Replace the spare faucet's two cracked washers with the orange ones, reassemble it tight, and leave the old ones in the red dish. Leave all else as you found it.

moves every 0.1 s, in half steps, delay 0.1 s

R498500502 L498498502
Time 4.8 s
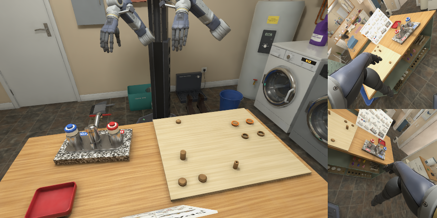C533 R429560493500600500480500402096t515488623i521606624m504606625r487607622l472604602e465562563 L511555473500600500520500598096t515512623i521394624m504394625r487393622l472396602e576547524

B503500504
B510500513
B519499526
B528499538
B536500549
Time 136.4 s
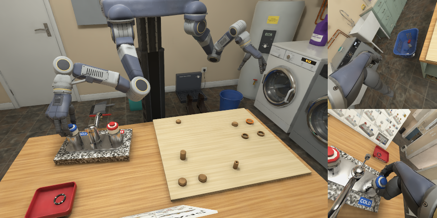C533 R404609380500600500498500400034t514520624i524570625m507569625r490543556l478542551e465591429 L617594487500600500411500546096t515512623i521394624m504394625r487393622l472396602e583592560

hold
R500498502
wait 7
R498496502t503527493i498487496m499487495
R498494502t501508499i499496499m500496499
Rt500499500i500501500m500501500
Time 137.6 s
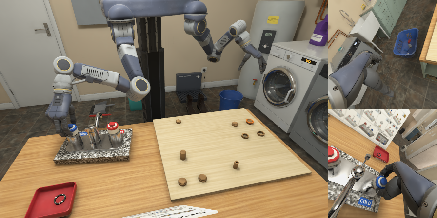C533 R405609380500600500498500400036t514519624i524570625m506570626r490543556l478542551e465591429 L617594487500600500411500546096t515512623i521394624m504394625r487393622l472396602e583592560

R498494502t500498500i500502500m500502500
R498494502t500497500i500503500m500503500
R498492502t500497500i500504500m500504500
R498476502t500491500i500511500m500512500r500498503l500499501
R502458502500498500500t501493500r500498506l501498505
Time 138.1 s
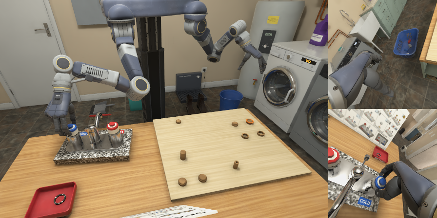C533 R404606380500600500498500400049t514513625i524577626m507577626r490542557l478541551e464590428 L617594487500600500411500546096t515512623i521394624m504394625r487393622l472396602e583592560

R519444502500488500500t501496500r500499505l500499504
R538440504500478500500m500501499l501499506
R555456506500470500500t500501500r500500502
R567478508500466498500r500500502l501499504e523492501
R569494507500464498500r500500502l500500502
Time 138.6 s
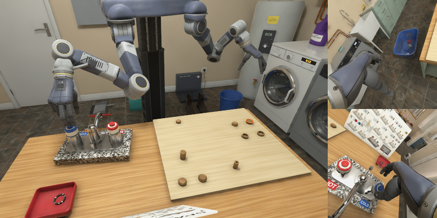C533 R416594381500600500519500402058t515510624i524583626m507583625r490541563l479539558e466586425 L617594487500600500411500546096t515512623i521394624m504394625r487393622l472396602e583592560

R565500506500464500500r500500502e535492509
R563504506502464500500r500500502e555466500
R567506508502464498500e569448497
R573508506500464498500e569456507
R573512506500468500500e560472519
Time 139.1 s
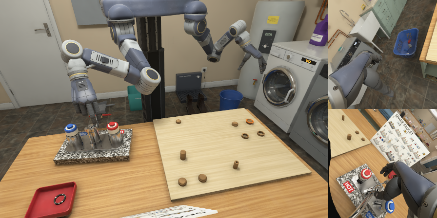C533 R435595382500600499551499414058t515510624i524583626m507583625r490541565l478539560e480578426 L617594487500600500411500546096t515512623i521394624m504394625r487393622l472396602e583592560

R557518506500476500500e542492523
R538520506500484500500e523506521
R517514504500492500500
hold
hold
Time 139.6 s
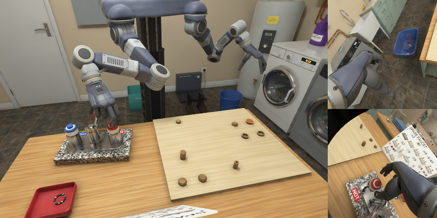C533 R445599383500600500562500422058t515510624i524583626m507583625r490541565l478539560e487578431 L617594487500600500411500547096t515512623i521394624m504394625r487393622l472396602e583592560

hold
R498500500
hold
hold
R496500501
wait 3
R498522502t500505500i500495500m500495500
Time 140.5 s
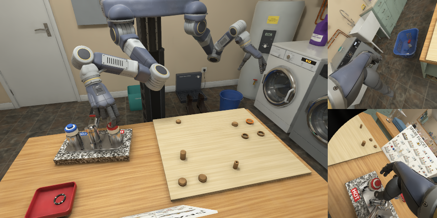C533 R444599383500600500562500422058t515510625i524583626m507583625r490541565l478539560e487578430 L617594487500600500411500546096t515512623i521394624m504394625r487393622l472396602e583592560

R500544502
R500546500t500505500i500495500m500495500
R498534500t500504500i500495500m500495500
R498518500t500504500i500494500m500495500
Rt500504500i500494500m500495500
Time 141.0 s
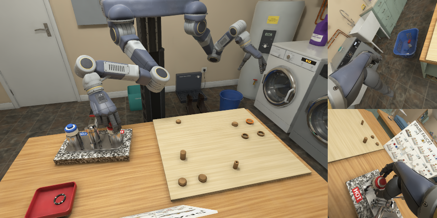C533 R445609383500600500562500422044t515516625i524576626m506576625r490541565l478539560e487583435 L617594487500600500411500546096t515512623i521394624m504394625r487393622l472396602e583592560

R498500502t500504500i500494500m500495500
Rt500504500i500499500m499500500
Rt500507499i499496499m500497499
Rt502521495i498489497m500490497r500500498l501500498
Rt503533489i498482495m500483494r500500497
Rt504535488i498481495m499482494l501500497
Rt504536487i497479494m499481493r500500497
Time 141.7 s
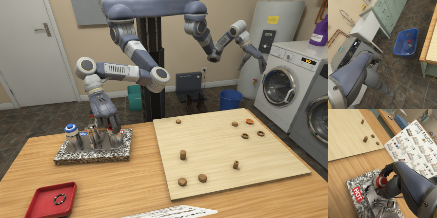C533 R445609383500600500562500422035t515522624i524571625m506572625r490541563l479539558e487583435 L617594487500600500411500546096t515512623i521394624m504394625r487393622l472396602e583592560

Rr500500497l501500498
Rl500500498
Rr500501497l500500498
R498496500
R498482500r500501497l500501498e502486491
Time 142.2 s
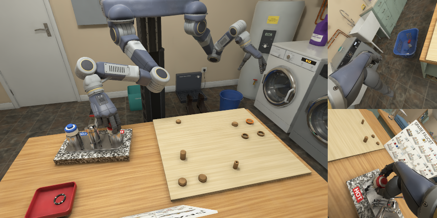C533 R445609383500600500562500422035t515522624i524571625m505572625r490541559l479539554e487583435 L617594487500600500411500546096t515512623i521394624m504394625r487393622l472396602e583592560

R500466500
R507452503
R521458502t503536487r500501499l500501498
R546486502502500500500
R568520501
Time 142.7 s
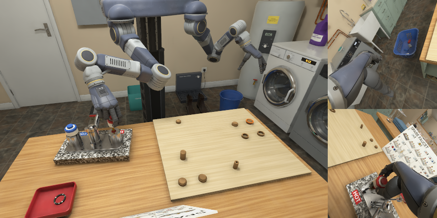C533 R450601383500600500562500422035t516522624i524571625m505571625r490542557l478541551e490579435 L617594487500600500411500546096t515512623i521394624m504394625r487393622l472396602e583592560

R574544502e547518572
R573558504e542520577
R564570504e529526575
R552580503e515528568
R531582501t502535487r500501499l500501500e502528555
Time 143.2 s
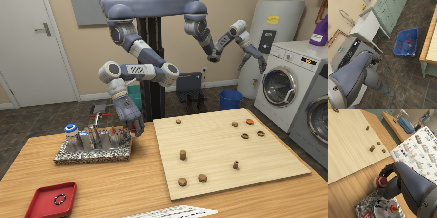C533 R469618383500600500562500422035t516522624i524571625m505571625r490542556l478541551e499586454 L617594488500600500411500546096t515512623i521394624m504394625r487393622l472396602e583592560

R513578501e494526538
R502558502e493518522
R500536500
R498516500
hold
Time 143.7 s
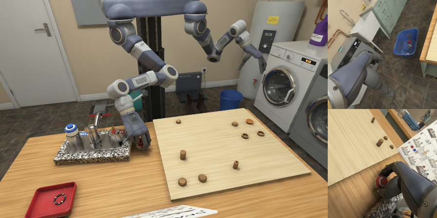C533 R471631383500600500562500422035t515521624i524571625m505571625r490543556l478542551e498590460 L617594487500600500411500546096t515512623i521394624m504394625r487393622l472396602e583592560

hold
Rt501519496i499490498m501491498
R498500500t501500500i500499500m500499500
Rt500499500i500501500m500501500
Rt500498500i500503500m500503500
Rt500498500i500504500m500504500
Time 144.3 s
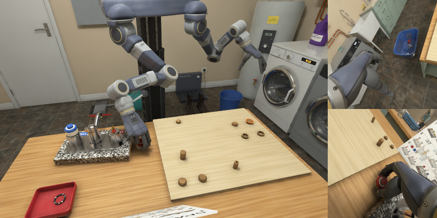C533 R471631383500600500562500422039t515519625i524572626m505573625r490543556l478542551e498590460 L617594487500600500411500546096t515512623i521394624m504394625r487393622l472396602e583592560

R498498500t500493500i499508500m500508500r500499502l500499501
R498480500t500488500i499512500m500512500r500496504l501498505
R496456501t500491500m501509500r500499505l500499503
R482436502i500505500r500499503l501499505
R466426502r500501504l500500503e499476451
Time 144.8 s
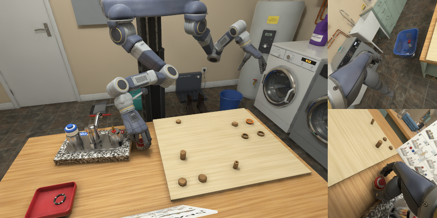C533 R470625383500600500562500422063t515508625i523585626m506585625r490541560l478541554e498588457 L617594487500600500411500546096t515512623i521394624m504394625r487393622l472396602e583592560

R440430499e487474433
R422440499r500500503l500500502e470478423
R414452499t500501500e460484421
R416462500r500500502e455486428
R434480500r500499501l501499501
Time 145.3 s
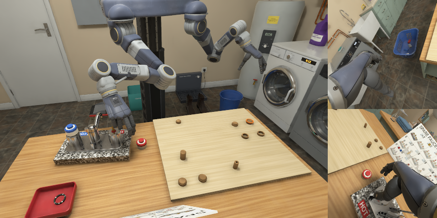C533 R452609383500600500562500422063t515507625i524586626m506586625r490541564l478540558e490583438 L617594487500600500411500547096t515512623i521394624m504394625r487393622l472396602e583592560

R457498499r500499501
R478504501
hold
hold
hold
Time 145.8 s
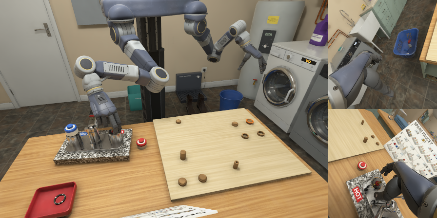C533 R444608383500600500562500422063t515508625i524586626m506586625r490540566l479539559e486583434 L617594487500600500411500546096t515512623i521394624m504394625r487393622l472396602e583592560

R498520500t500504500i500496500m500495500
R498540500
R498542502t500504500i500496500m500495500
R498532502t500504500i500496500m500495500
R498518502t500504500i500496500m500495500
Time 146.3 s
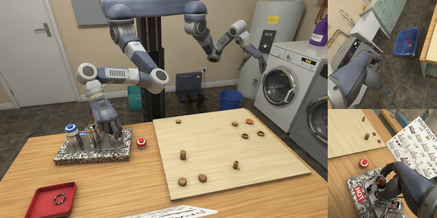C533 R444616383500600500562500422053t515512625i524581626m506580625r490540566l479539559e486586438 L617594487500600500411500546096t515512623i521394624m504394625r487393622l472396602e583592560

R500506500t500504500i500495500m500495500
Rt500504500i500495500m500495500e503494497
Rt500504500i500494500m500495500
Rt500499500i500494500m500500499
Rt500502499i500498499m500499499
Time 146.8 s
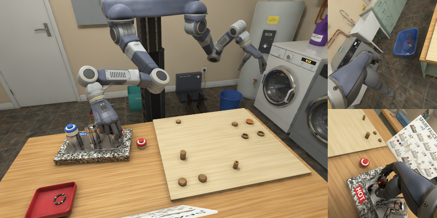C533 R445617383500600500562500422044t515515625i524574626m506575626r490540566l479539559e487586438 L617594487500600500411500546096t515512623i521394624m504394625r487393622l472396602e583592560

Rt501509499i500497499m500496499r500500499l500500499
R497496503t501516498i499494499m500492499r500500497l500500497
R497480503t501519497i499492499m500491498
R498458500i499491499r500500497l501500497
R498430500t501518497i499490498m500490497r500500497
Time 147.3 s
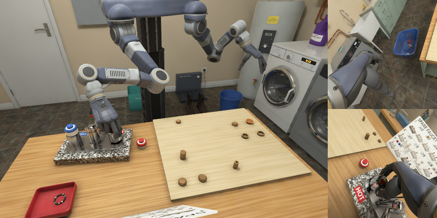C533 R445612383500600500562500422042t515517624i524574626m506574625r491540563l479539556e487585436 L617594487500600500411500546096t515512623i521394624m504394625r487393622l472396602e583592560

R498412500l501501498e498460462
R500418490r500500497l500500498e498454462
R503440475e497458468
R505482448r499501497l500500498e497472478
R508520425e493488485
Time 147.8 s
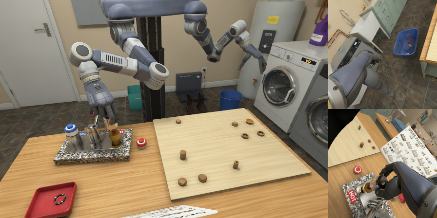C533 R445596377500600500562500422042t515517625i524573625m506574625r490540558l479539553e486575428 L617594488500600500411500546096t515512623i521394624m504394625r487393622l472396602e583592560

R510546414e490498490
R511560411r500501499l500501499e484504491
R510568416e480508492
R508574425e477510491
R507580441r500501499l500501499e479516497
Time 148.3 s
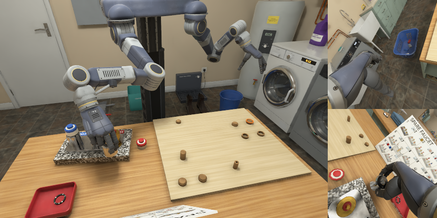C533 R448612354500600501563501422042t515517625i524573625m506574625r490541557l478541552e480575424 L617594487500600500411500546096t515512623i521394624m504394625r487393622l472396602e583592560

R505582460e482520502
R502566481
R499544496
R498522502
R498508502
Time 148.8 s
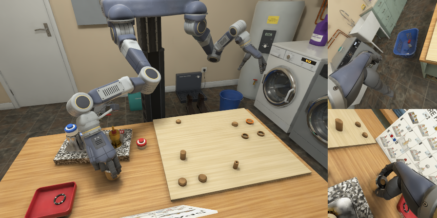C533 R449627348500600501562500422042t515517625i524573625m506574625r490542556l478542551e477579425 L617594487500600500411500546096t515512623i521394624m504394625r487393622l472396602e583592560

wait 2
Rt501514498i499493499m500493498r500501500
Rt500505500i500498500m500498500
Rt500499500i500501500m500501500r500499500
Rt500498500i500502500m500502500r500499500
Rt500497500i500503500m500503500
R498496502t500496500i500504500m500504500
R498476502t500490500i500512500m500512500r500500503l500499504
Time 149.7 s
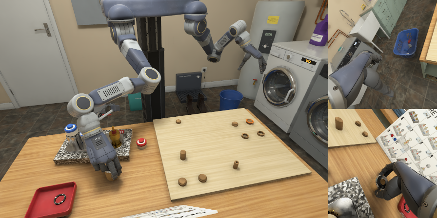C533 R449627348500600500562500422049t515513625i524577626m506577625r490542556l478541551e477579425 L617594487500600500411500546096t515512623i521394624m504394625r487393622l472396602e583592560

R499452506500502500500t500489500i500514500m500514500r500499503l500499503
R496430528500512500500r500499507l501498506
R491422553500524500500l500500503e543486519
R491428572500530500500l500500503e552490529
R489438580500534500500r500500502l500500502e549496536
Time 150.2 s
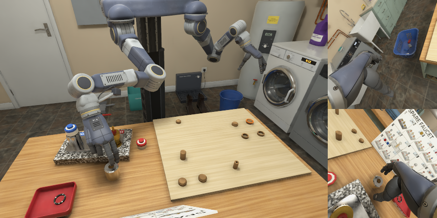C533 R448610358500600499550500413074t515502625i524591626m506591625r490541564l478540557e486576429 L617594487500600500411500546096t515512623i521394624m504394625r487393622l472396602e583592560

R486450585502536500500r500500502e546502541
R487464589502536500500t500501500e541506544
R486488585502532500500l501500501e534516550
R488512576502528500500e526522554
R491532551502520500500
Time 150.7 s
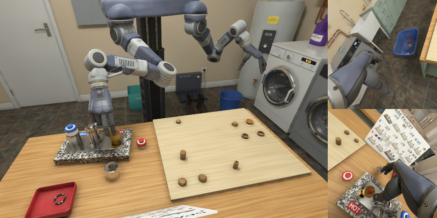C533 R445603380500600499521499402074t515502625i524591626m506591625r490541566l479540559e496579442 L617594487500600500411500546096t515512623i521394624m504394625r487393622l472396602e583592560

R493538524502512500500
R495526507502506500500
hold
hold
hold
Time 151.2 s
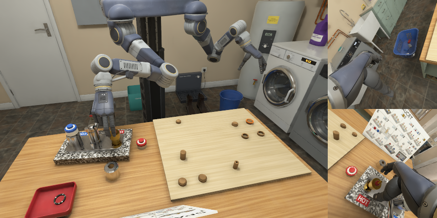C533 R444608383500600500515500401074t515502625i524591626m506591625r490541566l479540559e497583446 L617594487500600500411500546096t515512623i521394624m504394625r487393622l472396602e583592560

R498522500t500507500i500493500m500492500
R500544500t500510500i500489500m500488500
R500546500t500510500i500490500m500488500
R498536500t500510500i500489500m500488500
R496520501t500509500i500488500m500488500
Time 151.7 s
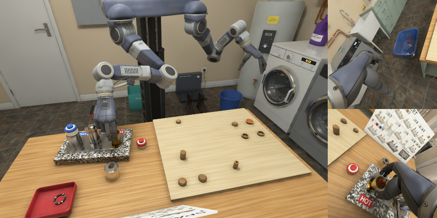C533 R445617383500600500515500401048t515514625i524578626m506577626r490541566l479540559e496587451 L617594487500600500411500546096t515512623i521394624m504394625r487393622l472396602e583592560

Rt500509500i500487500m500488500
R498500500t500510500i499493500m500499500
R498500502t500500499i499497499m500498499
Rt501514497i498492498m500492497r500500499l500500499
R498500502500498500500t503527492i498484495m500484494r500500497l500500497
R498500502500492500500t504536487i498479493m499480492e498498492
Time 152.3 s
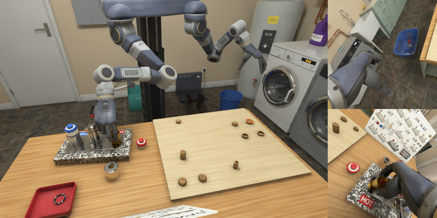C533 R445618383500600500515500401035t514520624i524570626m506571626r490541565l479540559e496587451 L617594487500600500411500546096t515512623i521394624m504394625r487393622l472396602e583592560

R498500502500486500500t504535488r500500497l501500498e493498487
R498498502500482500500i497481494r500500497l501501498
R500498502500480500500m500482493l500500498
R501498504500480498500r499500497l500500498
R501498504500482498500
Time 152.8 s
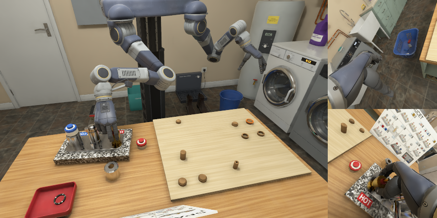C533 R444618383500600500529500404033t518521624i524570626m505569625r491540560l479540555e493588448 L617594487500600500411500546096t515512623i521394624m504394625r487393622l472396602e583592560

R501500504500488500500t499534488i498480494r500501497l500501498
R503498503500492500500
Rt496534488r500501498l500501498
R503500503500494498500
R503498503500492498500
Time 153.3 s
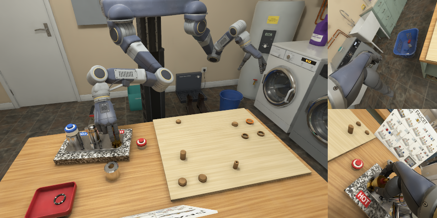C533 R444618383500600500535500406033t519522624i523570626m505569625r490541557l478541552e491589446 L617594487500600500411500546096t515512623i521394624m504394625r487393622l472396602e583592560

Rt495534488r500501499
R503500503500494500500
R503498503500492500500
Rt493534488r499501499
R503500503500492500500
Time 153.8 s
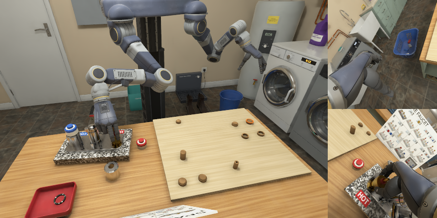C533 R444618383500600500539500408033t520522624i523570626m505569625r490542556l478541551e491589446 L617594487500600500411500546096t515512623i521394624m504394625r487393622l472396602e583592560

R503498503500492500500
R503498503500492500500t492534488
R503500503500492498500
R501498504500492498500t491534487
R501498504500492500500
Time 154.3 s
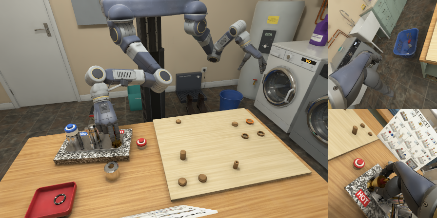C533 R444618383500600500542500409033t520522624i523570626m504569625r490543556l478541551e490589445 L617594487500600500411500546096t515512623i521394624m504394625r487393622l472396602e583592560

R503500503500492500500t489533487
hold
hold
R503498503502494500500
Rt488533487
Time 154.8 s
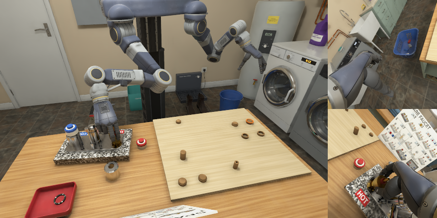C533 R444618383500600500543500410033t519522624i523570626m504569625r490543556l478541551e489589445 L617594487500600500411500546096t515512623i521394624m504394625r487393622l472396602e583592560

hold
hold
hold
R501498504500494500500
hold
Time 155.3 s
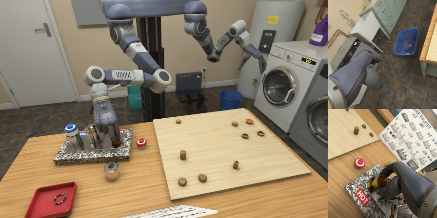C533 R444618383500600500544500410033t516521624i523570626m504569625r490543556l478541551e489589445 L617594487500600500411500546096t515512623i521394624m504394625r487393622l472396602e583592560

hold
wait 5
R503498503500494500500
hold
hold
hold
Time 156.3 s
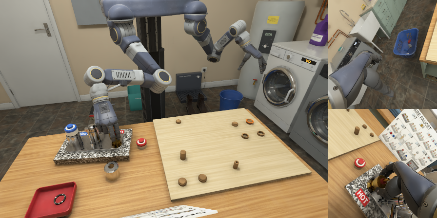C533 R444618383500600500545500410033t516521624i523570626m504569625r490543556l478541551e489589445 L617594487500600500411500546096t515512623i521394624m504394625r487393622l472396602e583592560

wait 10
R501498504500494498500
hold
R500498502500494500500
hold
hold
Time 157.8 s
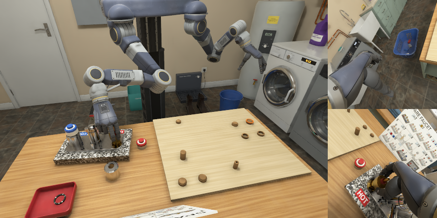C533 R444618383500600500545500411033t515521624i524570626m504569625r490543556l478541551e489589444 L617594487500600500411500546096t515512623i521394624m504394625r487393622l472396602e583592560

hold
hold
R501498504500494500500
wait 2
Rt490533488m502484494
hold
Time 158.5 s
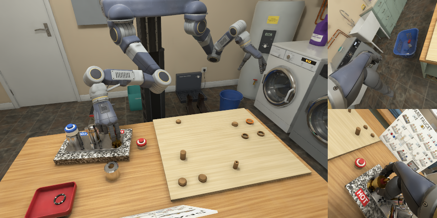C533 R444618383500600500546500411033t515521624i524570626m505569625r490543556l478541551e489589444 L617594487500600500411500546096t515512623i521394624m504394625r487393622l472396602e583592560

hold
R500498502
hold
R496498501500496500500t499533489i498483495
R496498501500492500500
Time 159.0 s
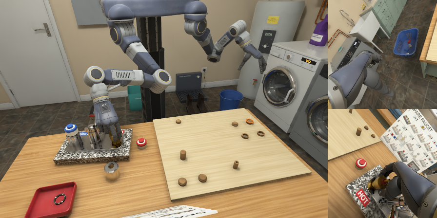C533 R445618383500600499547499412032t506522623i525568625m507570626r490543556l478541551e489590444 L617594487500600500411500546096t515512623i521394624m504394625r487393622l472396602e583592560

R496498501500490500500t503533489
R496498501500486500500e493496485
R496498501500480502500t505533489i496484495m499482493
R496498501502476502500
R496498501502472500500t506533489
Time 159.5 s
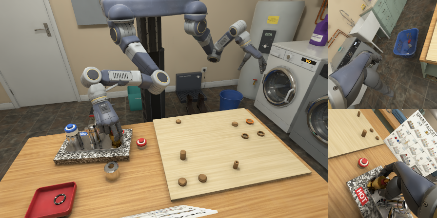C533 R445618383500600500559500420032t507521623i525568625m507570626r490543556l478541551e486590441 L617594487500600500411500546096t515512623i521394624m504394625r487393622l472396602e583592560

R496498501500466500500
R497498503500460500500
R497498503500458500500t506534489i496483494
R496498501500460500500e488476464
R496500501500462500500t507534489e518426443
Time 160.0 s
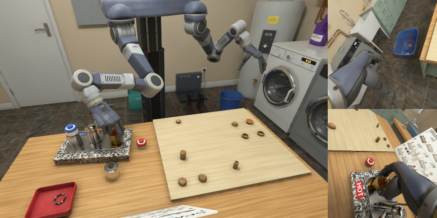C533 R445618383500600500583500445033t510521624i525568625m507570625r490543556l478541551e479589434 L617594487500600500411500546096t515512623i521394624m504394625r487393622l472396602e583592560

R496500501500464500500e523408439
R498498502500476500500e510440463
Rt507534488i497482494
hold
hold
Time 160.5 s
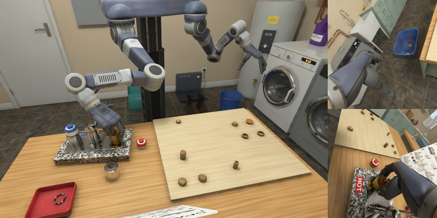C533 R445618383500600500592500460033t511521624i525568625m507570625r490543556l478541551e483576426 L617594487500600500411500546096t515512623i521394624m504394625r487393622l472396602e583592560

R498498502500498500500t506526493i497486496m499487495
Rt502509499i499495499m500495499
Rt500499500i500501500m500501500
R498498502500502500500t500498500i500502500m500502500
R500494500500510500500t500497500i500503500m500503500
R505488497500516500500t500496500i500504500m500503500
